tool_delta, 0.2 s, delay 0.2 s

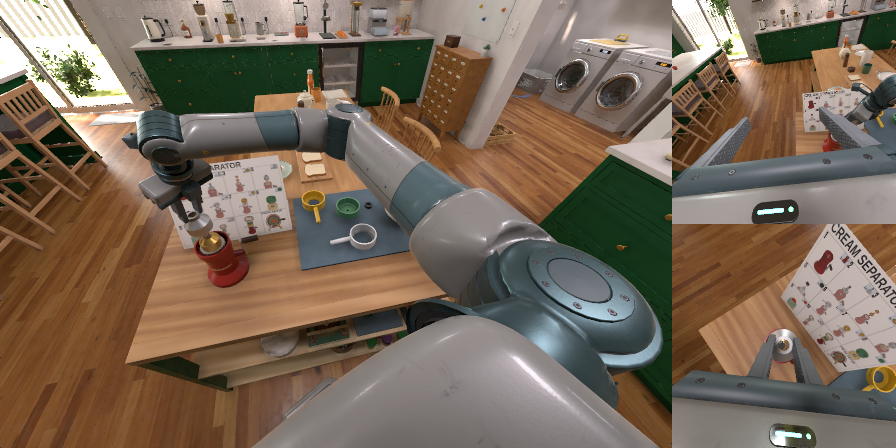R -386 427 420, -35 91 21, 51 0 86, 31. L -557 106 143, -31 47 83, 94 3 34, 128. Base. Head -36 48. Camera 722, 0 75 67, 100 0 0

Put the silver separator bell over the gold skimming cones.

R489500524500500500469 L500500500500500500500 B500500500 E501500
